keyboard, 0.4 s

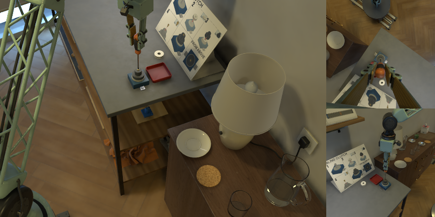R -70 1015 1168, 1 100 2, -78 0 63, 31. Camera 1266, 3 78 62, 100 -4 0

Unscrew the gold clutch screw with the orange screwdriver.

> d2 s1 q34 x31
